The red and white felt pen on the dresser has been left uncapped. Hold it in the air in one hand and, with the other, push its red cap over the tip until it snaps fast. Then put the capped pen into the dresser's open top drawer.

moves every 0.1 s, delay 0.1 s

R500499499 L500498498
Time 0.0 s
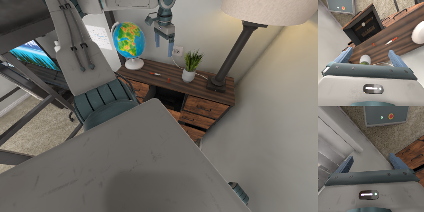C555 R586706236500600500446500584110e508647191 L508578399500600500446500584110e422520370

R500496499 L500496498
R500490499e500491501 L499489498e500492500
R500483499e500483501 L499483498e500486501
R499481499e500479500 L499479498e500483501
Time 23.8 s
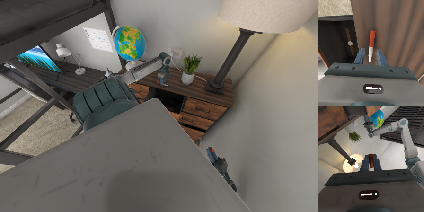C555 R573660287461459583414484452012e524650193 L511656416500600500547500588036e438608361

hold
hold
L499499499500500500464
hold
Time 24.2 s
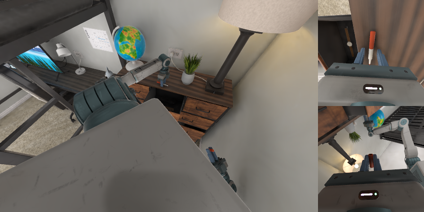C555 R573660287461459583414484452012e524650193 L511658416500600500547500588036e439608361

L500498499
hold
hold
hold
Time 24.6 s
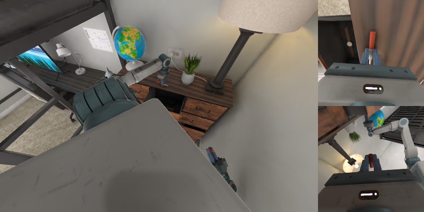C555 R573660287461459583414484452012e524650193 L511658416500600500547500588012e439608361

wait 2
L500491499
L500484498
L502473493500501499500
L505467484498501497500
L513466468495502494500
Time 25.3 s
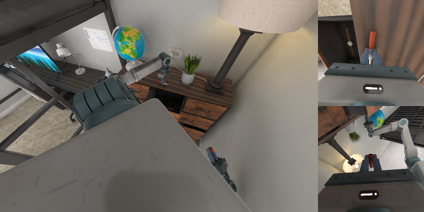C555 R573660287461459583414484452012e524650193 L511653415500600500548500588012e437605363

L520471451492503490500
L526479438490504487500
L529485431489504486500
L530490428488504485500
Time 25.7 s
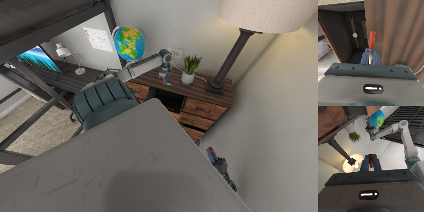C555 R573660287461459583414484452012e524650193 L517644400510599492550502586012e431600363

L531493427487504485500
L531495426487504484500
L531495426487504484500
L531495426487504484500
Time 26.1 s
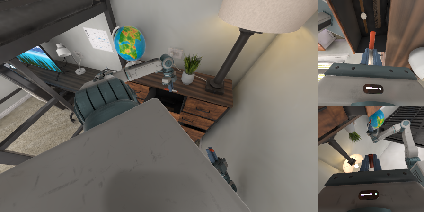C555 R573660287461459583414484452012e525650193 L527643378525594479555504584012e428602360

L530495426487504484500
L530497427487505484500
L530500427488504484500
L530505428488504485500
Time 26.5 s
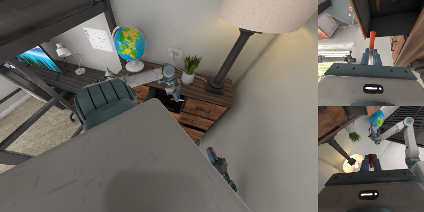C555 R573660287461459583414484452012e525650193 L536642355539585464560506580012e429612352

L529511430488504485500
L528518432489504486500
L527524435489504486500
L525532438490504487500
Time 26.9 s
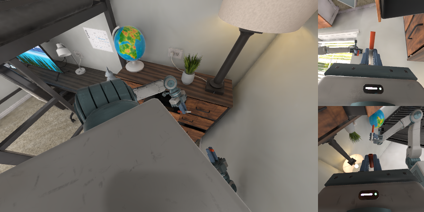C555 R573660287461459583414484452012e524650193 L546646333550572452564506577012e434631333

L523538442491503488500
L521543446492503489500
L520546449492503489500
L520548450492503490500
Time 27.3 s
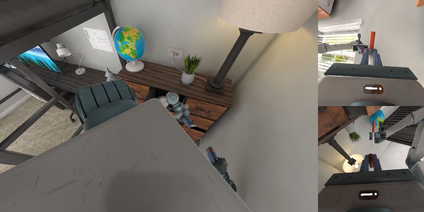C555 R572660287461459583414484452012e524650193 L553659315557559443568505573012e441644308

L521548451493502491500
L523545451493502492500
L524540453494502493500
L523528460496501494500
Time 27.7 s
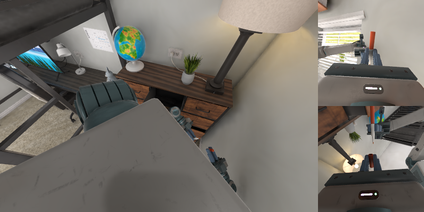C555 R573660287461459583414484452012e524650194 L560674300561548437570505571012e449649287

L520516469
L515507479
L510502488
L505501493
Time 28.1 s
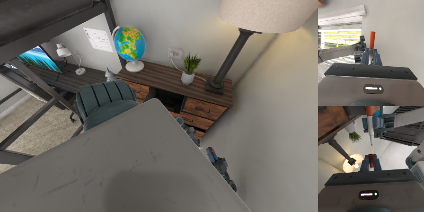C555 R572660288461459583414484452012e524650194 L566680291562544435571504571012e455650278

hold
hold
L500499499
hold
hold
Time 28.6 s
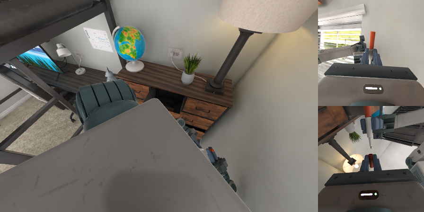C555 R572660287461459583414484452012e524650194 L567681290562544435571504571012e456650277

hold
hold
L499499500
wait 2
R498500499
R497503499
R495506500
R494509502
R493513504
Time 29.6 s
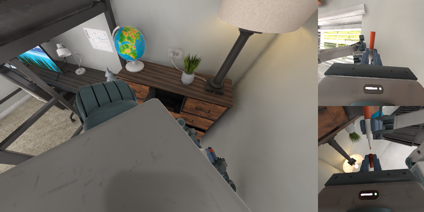C555 R572661288461459583414483452012e524650194 L567681290562544435571504571012e456650277

R493516505
R492518505
R492519505
R492518505
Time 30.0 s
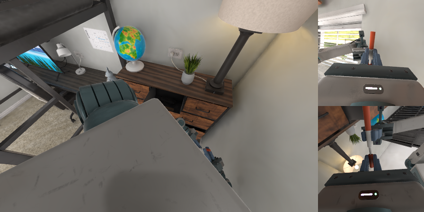C555 R569667289461459583414484452012e525650196 L567681290562544435571504571012e456650277

R493517505
R494515504
R494515504
R494513504
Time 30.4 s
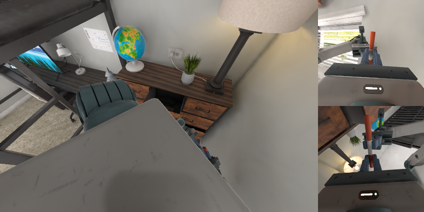C555 R568671291461458582414484451012e527650198 L566682290562545436570504571012e456650277

R495509503
L504490496498501497500
R496508502
R496509502
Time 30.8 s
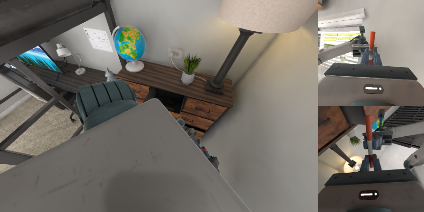C555 R568672291461457582414484451012e527650198 L566683291561547436570505571012e456650278

R495509502
R495509502
R495509503
R495510503
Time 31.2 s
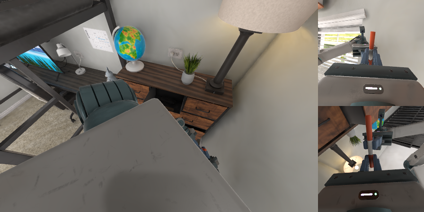C555 R567673291461457582414484451012e527650199 L566683291561547436570505571012e456650278

hold
hold
R495509502
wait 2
R494510503
R494511503
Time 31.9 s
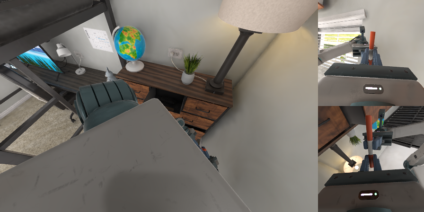C555 R567673291462456581414485451012e528650199 L566684291561547436570505571012e456650278

R494512503
hold
R495510503
hold
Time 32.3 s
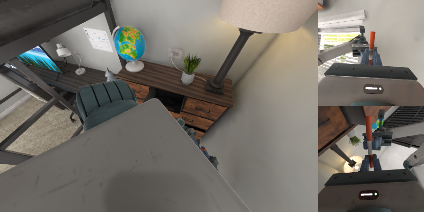C555 R567673291461456581414484451012e528650199 L566684291561548437570505571012e456650278

hold
R496505501
R498501500
R500495498
R502490497
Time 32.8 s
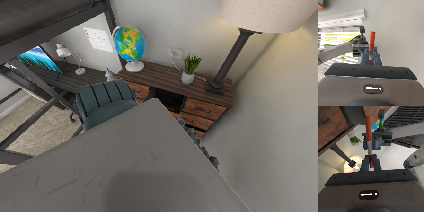C555 R568672291461458582414484451012e527650198 L566682291561546436571504571012e456650278

R503487496
R504487496
R503489496
hold
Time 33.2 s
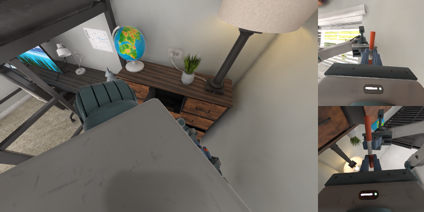C555 R569669290461460583414484452012e525650196 L567680290562544435571504570012e457650277

hold
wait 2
R499499499500500500500
hold
hold
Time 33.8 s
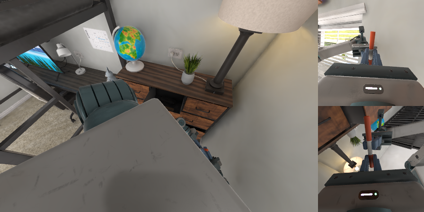C555 R569669290461461583414484452012e525650196 L567680290562543435571504570012e457650277

hold
hold
R499499499500500500500
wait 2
R500498499
R499499499500500500500
hold
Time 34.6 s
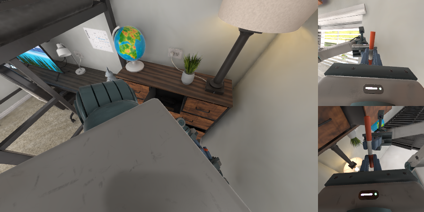C555 R568670290460462584414484452012e525650196 L567681290562544435571504570012e457650277

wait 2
R500498499500500500540
R500498499500500500540
R500498499501500500540
R499499499501500500540
R499499499500500500540 L499499499
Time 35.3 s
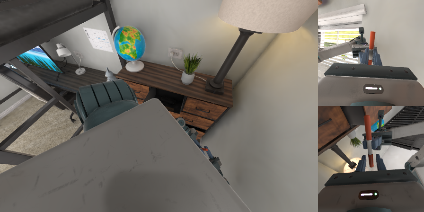C555 R569670290460462584414484452050e525650196 L567681290562544435571504570012e457650277

R499499499500500500540
R499499499500500500540
R499499499500500500537
hold
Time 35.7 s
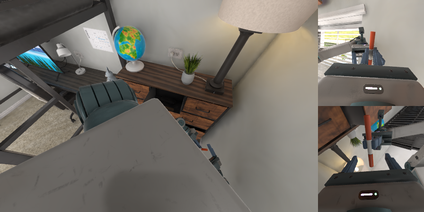C555 R568670290460462583414484452103e525650196 L567681290562544435571504570012e457650277

hold
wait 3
L497497503
L493494508
L486487520501500502500
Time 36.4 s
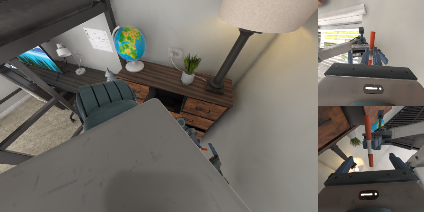C555 R568670290460462584414484452110e525650196 L566680291562544435571504570012e456650278

L480479531503499504500
L475472543506497508500
L472466550508495511500
L470462554510494515500
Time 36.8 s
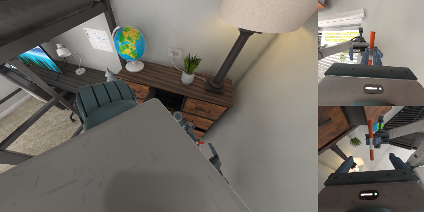C555 R568670290460462584414484452110e525650196 L560673303560552439569505573012e448648291

L470460555511493517500
R500499499 L470459555512493518500
L470460556513492519500
L469463557514492519500
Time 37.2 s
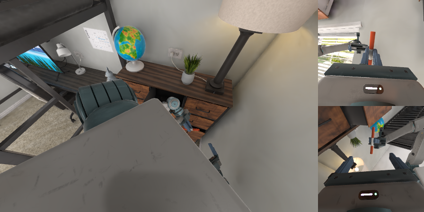C555 R568670290460462584414484452110e525650196 L550660321553570451562508578012e440642314

L468468559514492520500
L467476560514492520500
L467484560514492520500
L467493560514491520500
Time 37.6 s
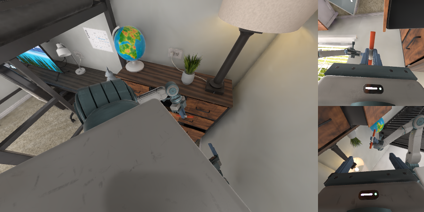C555 R568670290460462584414484452110e525650196 L540652340539586467553508585012e435629336

L466501560514491521500
L466507560514491521500
L466511561514492521500
L466520559514492520500
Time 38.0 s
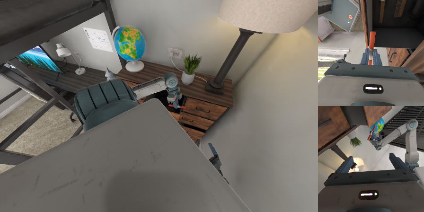C555 R568670290460462584414484452110e525650196 L530654360521597484542506590012e433622346

L468530557514493519500
L473544548511494516500
L479556536509495512500
L487565523506497508500
